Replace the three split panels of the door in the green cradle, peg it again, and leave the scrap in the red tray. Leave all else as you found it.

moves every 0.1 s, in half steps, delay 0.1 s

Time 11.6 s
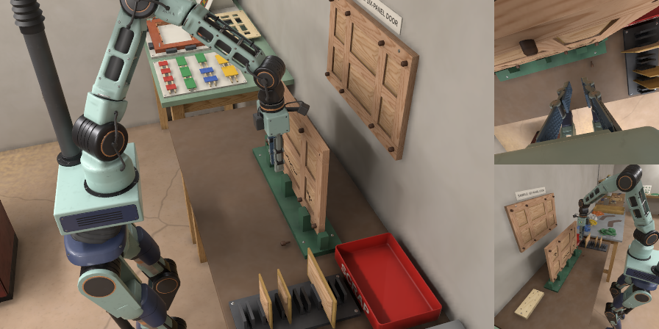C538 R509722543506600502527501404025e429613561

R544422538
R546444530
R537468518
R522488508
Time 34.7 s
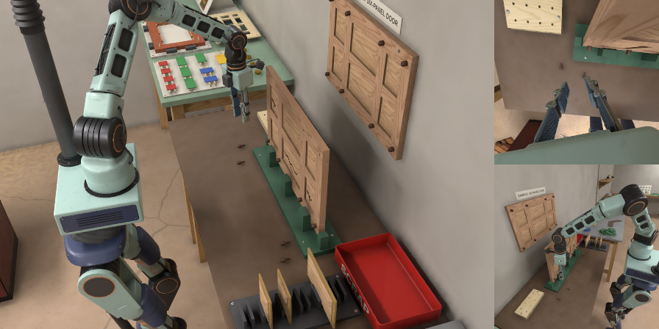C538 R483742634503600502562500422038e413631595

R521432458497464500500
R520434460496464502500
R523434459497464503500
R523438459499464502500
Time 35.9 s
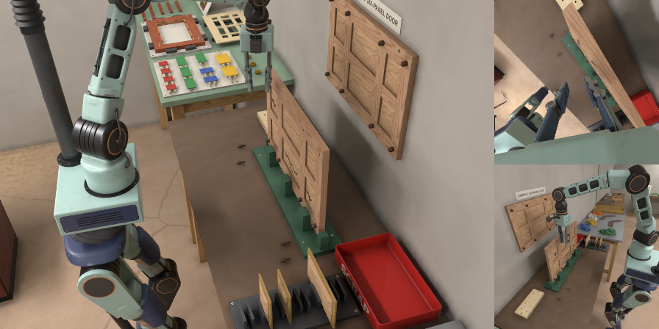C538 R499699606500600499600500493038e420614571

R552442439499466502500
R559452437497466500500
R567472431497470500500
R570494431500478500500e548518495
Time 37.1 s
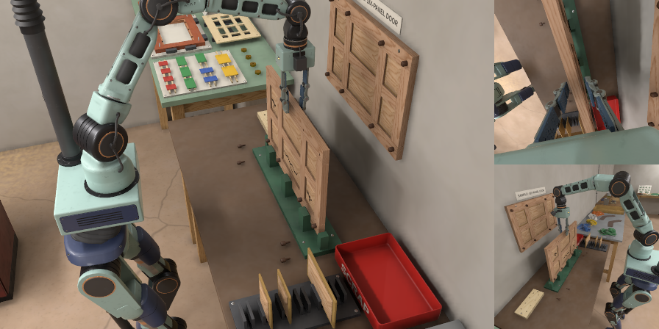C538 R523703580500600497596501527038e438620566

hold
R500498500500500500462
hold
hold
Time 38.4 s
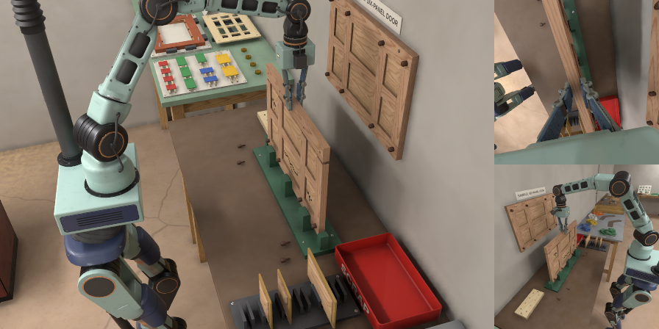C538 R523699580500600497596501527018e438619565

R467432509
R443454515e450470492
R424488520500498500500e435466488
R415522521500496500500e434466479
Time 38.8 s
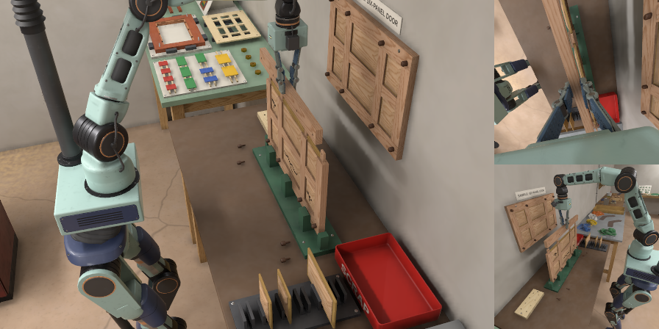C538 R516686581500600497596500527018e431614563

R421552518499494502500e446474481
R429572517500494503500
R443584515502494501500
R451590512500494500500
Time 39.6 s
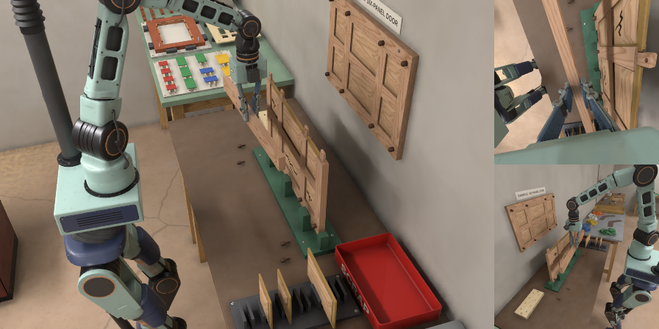C538 R490717589500600497594501535018e417609560

R471594507500494500500e515520538
R472598508500494500500e521524541
R474600507500494500500e527528540
R476598504500494500500e531534541
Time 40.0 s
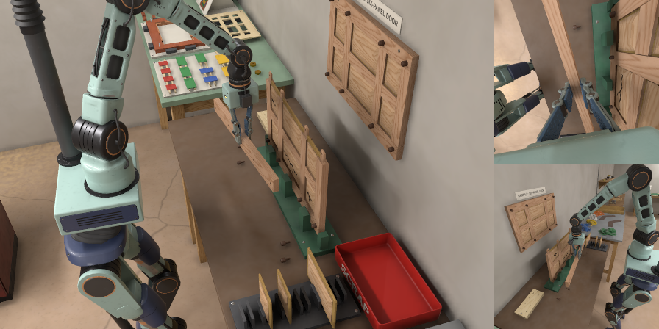C538 R484739591500600497592501539018e421613568

R481596505500496500500
R482598506500496500500
R483598504
R487592503
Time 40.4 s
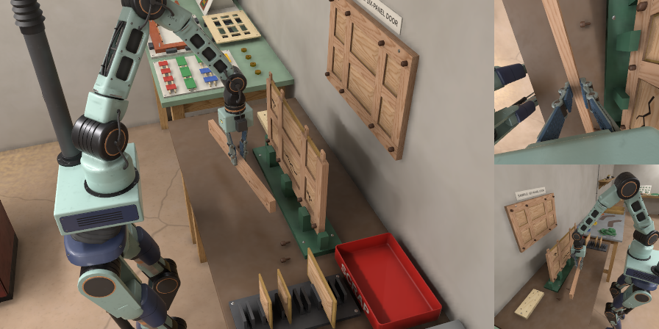C538 R479761592500600497590501543018e429621577

R493568502
R497544500
R500520500
hold
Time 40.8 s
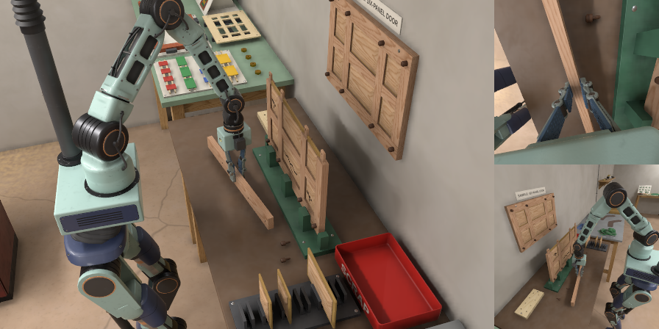C538 R477777592500600497590501543018e437630582

R500498500
hold
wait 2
R499504502501498498500
R499512502e503508505
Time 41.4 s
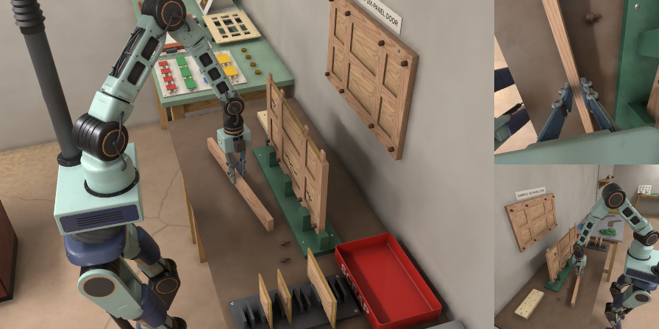C538 R477778592500600497590501543018e438631582

R499514502e505510507
R499512502501500498519e506508505
R500506500
hold
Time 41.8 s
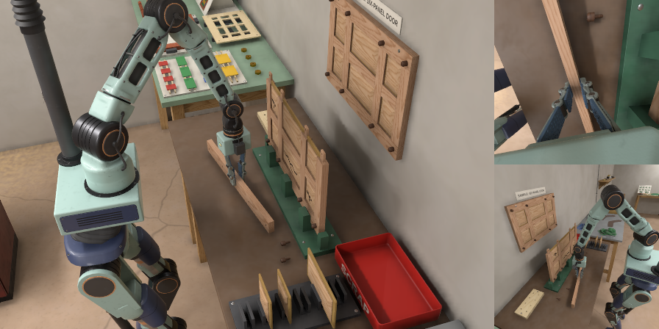C538 R477781593501600498590500544020e439632583

R500500500
hold
hold
R500484500
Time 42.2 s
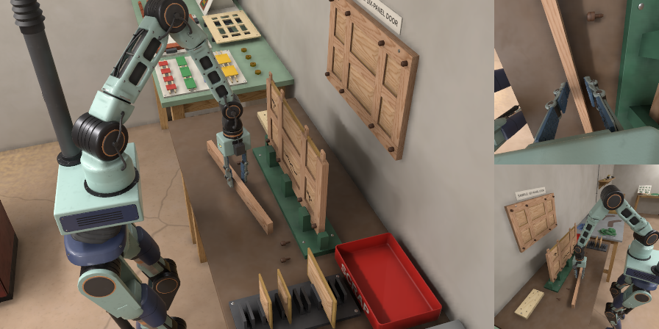C538 R477781593502600498590499544037e439632583

R500462500500500500486
R502434501
R503412503
R508400506499502502500
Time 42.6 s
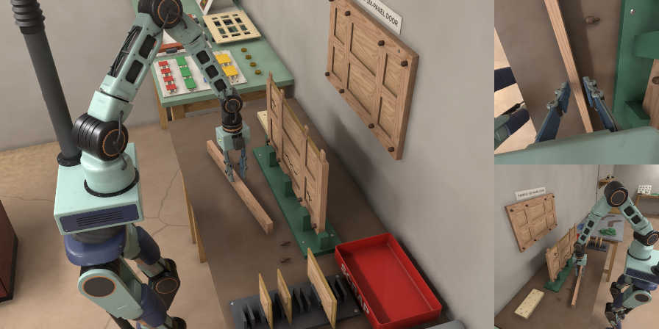C538 R477773593502600498590499544027e435627581

R511396509499504502500
R515398513499504502500e452464471
R520396514500506500500e456468472
R520398517500508500500
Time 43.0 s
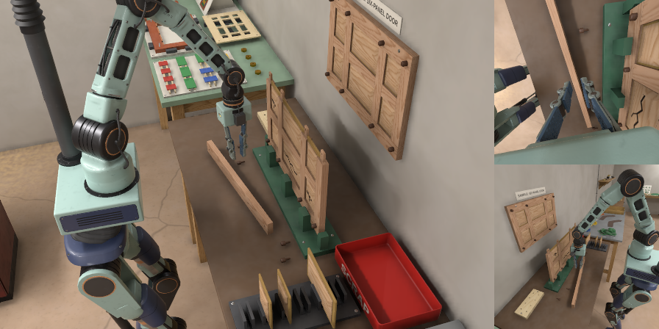C538 R480751595501600498591500542023e423617574

R523400519499508502500
R526402522499506502500
R529402521499506502500
R532402524500508500500
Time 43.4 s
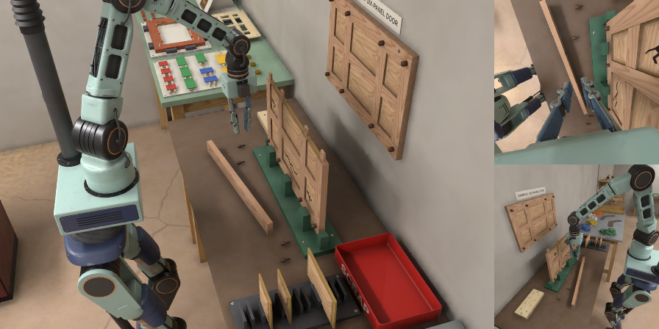C538 R484729598501600498593500537023e417611567

R536404529500508500500
R542408534500506500500e509510515
R548414539499506502500
R557428547499506502500
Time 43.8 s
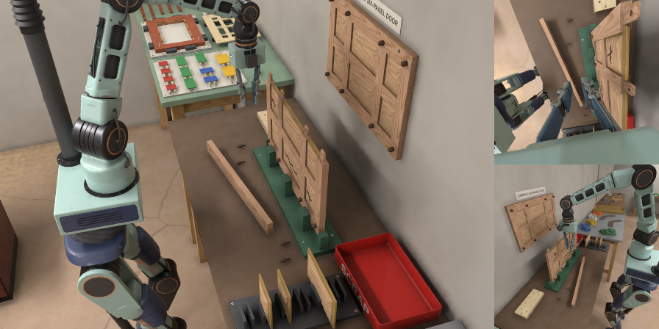C538 R492708604501600498595500532023e417611566

R566446552500506500500
R568482556
R563512552500502500500
R548540539
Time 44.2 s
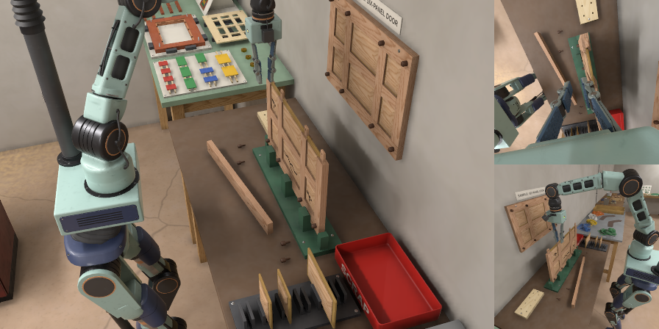C538 R505696614500600498596500528023e427619575

R528556523
R511550509
R505538504
R502522501
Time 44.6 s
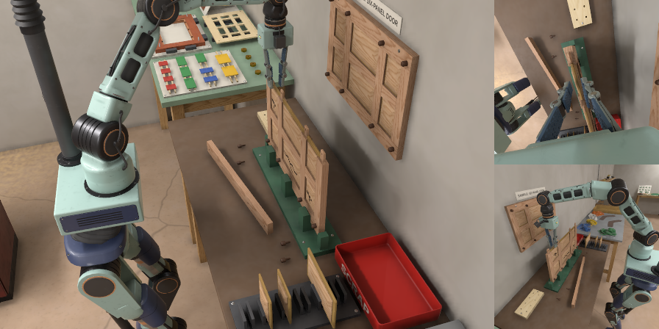C538 R512705619500600497596501527023e435627580

hold
hold
R499498502501500498476
R500500500
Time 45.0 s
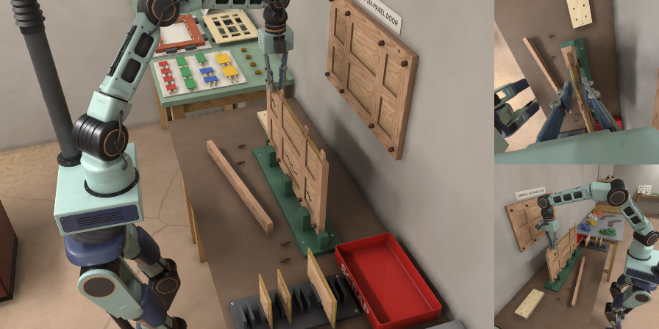C538 R512708620500600497596500528023e435627581

hold
R500500500
hold
hold
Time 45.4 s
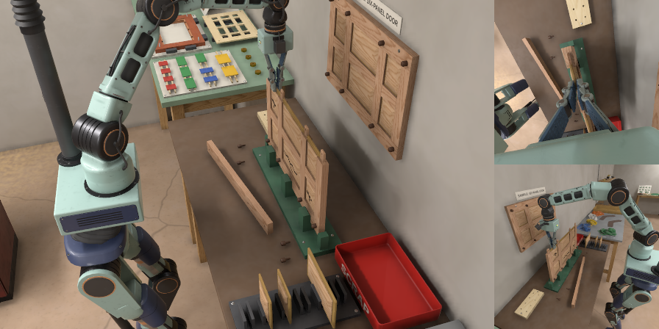C538 R512708620501600498596500527005e434627580

hold
hold
R500482500e497500503
R500460500e497498500
R500430500e502494494
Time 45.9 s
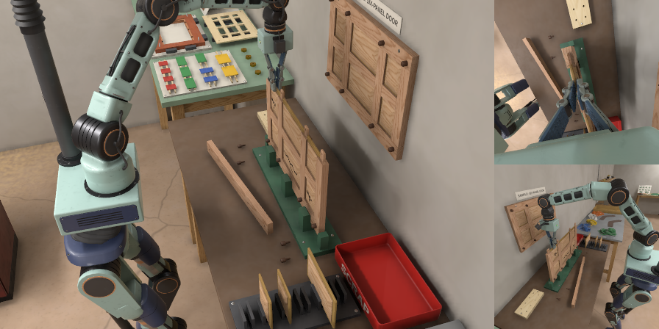C538 R512707620501600498596500527004e434627581

R501408498e506494489
R501396498e510498490
R498398499
R505406494
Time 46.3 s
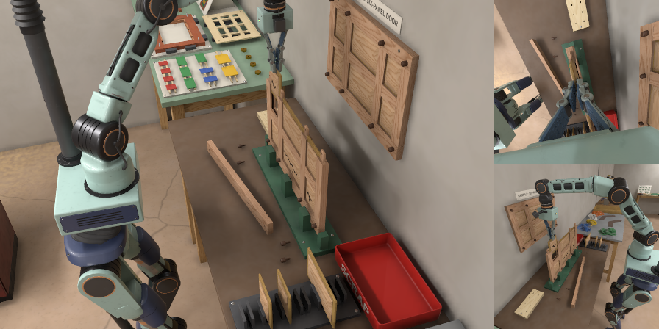C538 R512689620501600498596499527004e435626579

R513424487
R531454471
R547484453
R559514437501500498500
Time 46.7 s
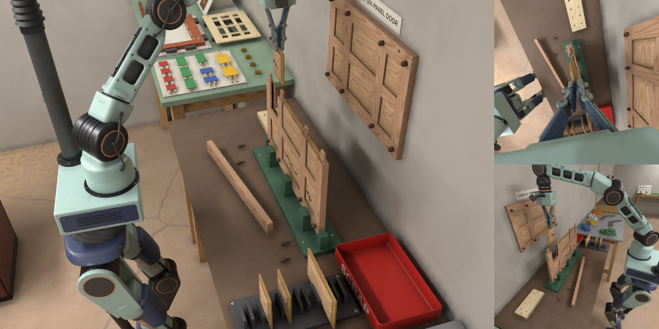C538 R515672616501600498596499527004e441629577

R566532430502500494500
R567544425502500491500
R565548424502500488500
R559550425502500488500e497486482
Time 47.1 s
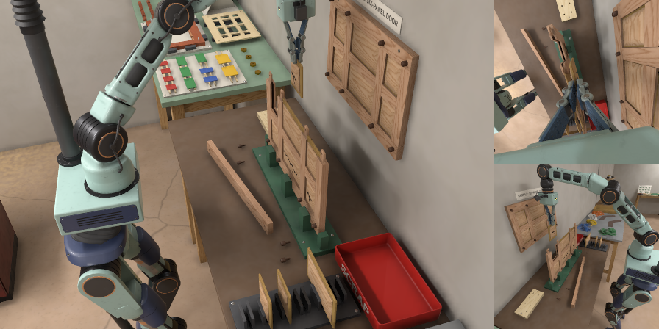C538 R528678602504600499596496527004e446628571

R555548424502500488500
R554550422503500487500
R552548421503500487500
R549548416503500487500
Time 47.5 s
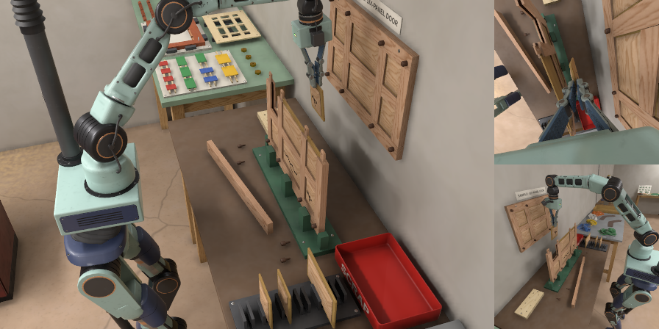C538 R541689585512599501595488527004e446626566

R546546416503500487500
R541544412503500487500
R540540411503500487500e507494472
R537540408504502485500e510496472
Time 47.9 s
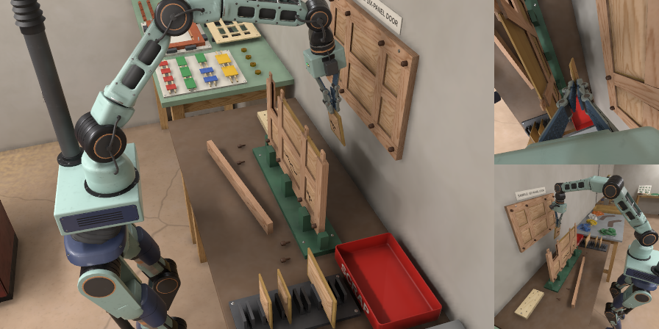C538 R550699566521598504594479527004e448624559

R537540408503502487500
R535540407503500487500
R532540407503500487500
R531542406503500487500
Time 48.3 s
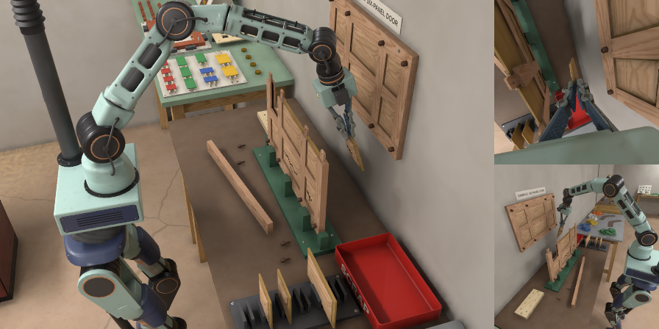C538 R558708546531595506591469526004e451624551

R529542405503500487500
R531546409503500487500
R531548409502500488500e532522454
R530552413503500490500e535530454
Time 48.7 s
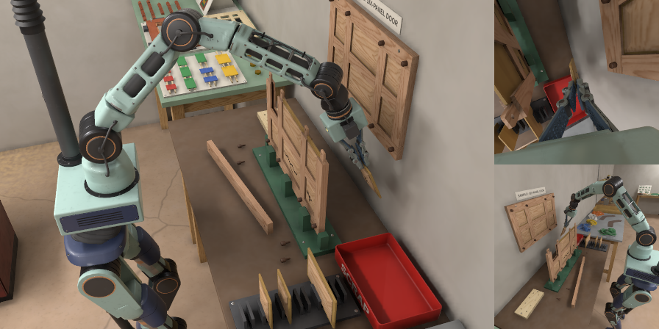C538 R565718526539591509588460525004e456626540

R531556415503500490500
R532564420502500491500
R530568426501500493500
R527578439
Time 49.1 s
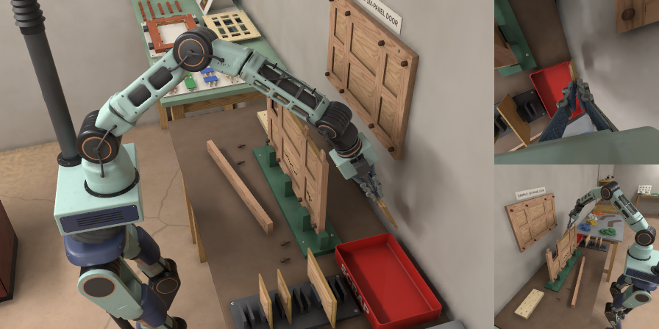C538 R571730507545589511585454525004e464634529

R522580451
R514566473501502498500
R506546489
R500522497
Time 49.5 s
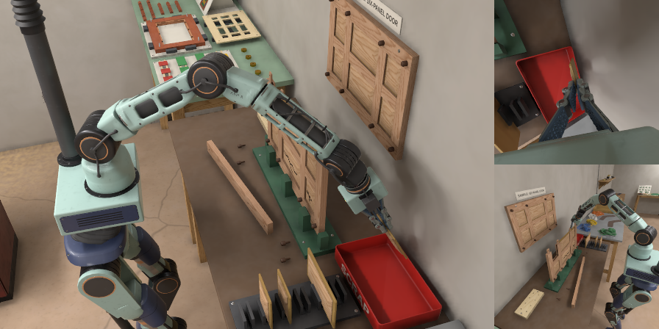C538 R576746496547588511584452524004e471645520

hold
hold
hold
R504514501
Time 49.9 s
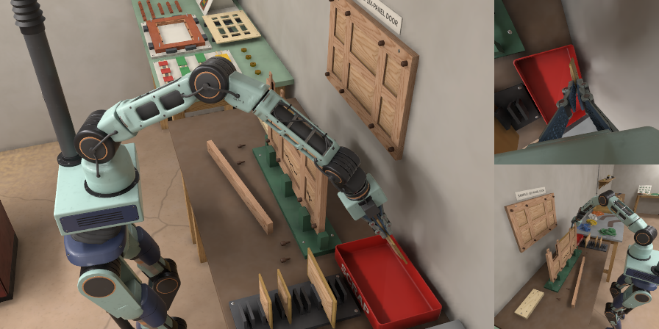C538 R576749496547588511584452524004e472646519

R507532504
R512554505498500499500
R515560504e520540501
R513552503e519538502
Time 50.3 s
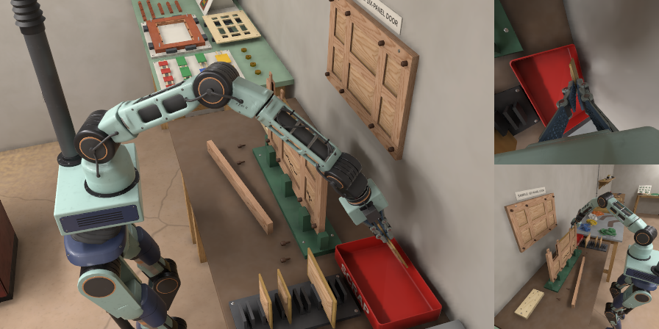C538 R578756497547588511584452524004e474651518

R509536502500500500512
R503516500
hold
hold
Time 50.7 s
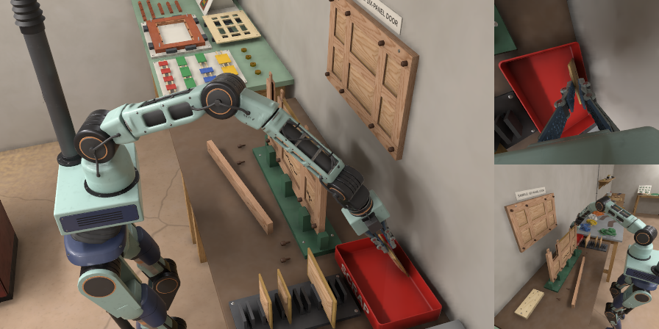C538 R580764497547588511584452524017e477657518

R500500500500500500510
R498514499
R496528499500500500513
R487538497
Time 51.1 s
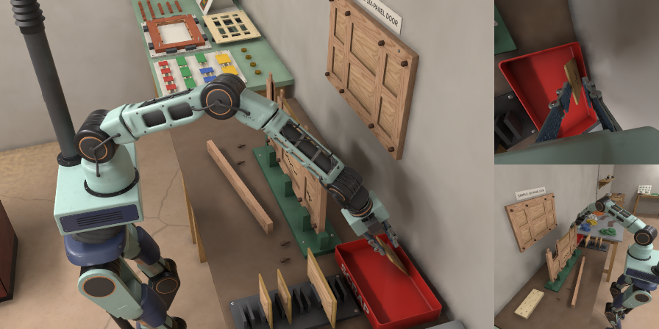C538 R579765497547588511584452524028e477658518

R480544496500500500519
R477546494
R479544493500500500523
R481538495
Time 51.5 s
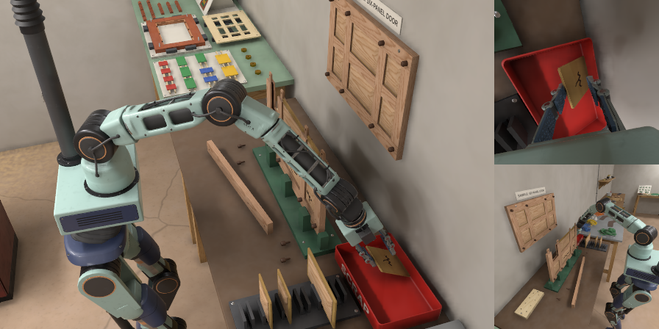C538 R576774496547588510584452524053e478660515

R483528496e496504476
R481516495e492496475
R481504495e491490480
Re495492491
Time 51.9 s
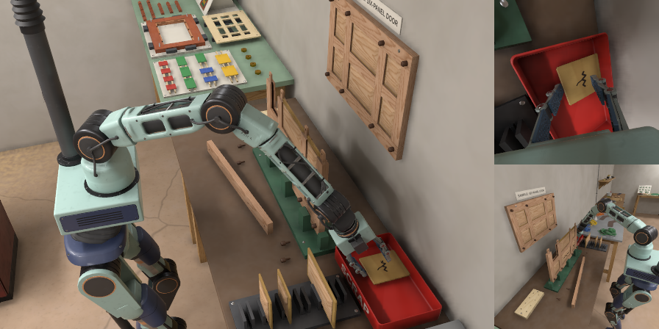C538 R572781495547587510584452524065e477661510

hold
R500502500
hold
hold
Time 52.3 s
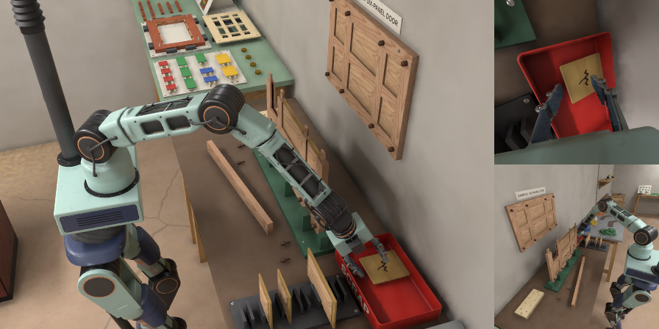C538 R570780495547588510584452524065e476660509

hold
R500480500e494486498
R497458500500500500460e485468496
R485432493499500502460e477448502
